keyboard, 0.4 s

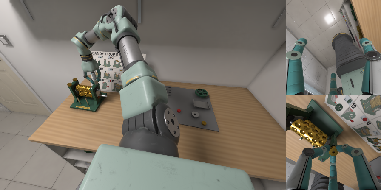R -305 417 589, 0 100 0, 100 0 2, 19, tips 0 -18 146, 15 9 146, -15 8 146. L -423 148 -22, 0 100 0, 18 0 98, 142, tips 0 82 147, 71 -41 147, -71 -41 147. Base. Head -80 42. Camera 580, 0 67 74, 100 0 0

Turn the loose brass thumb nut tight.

R> d1 r1 e51 x15
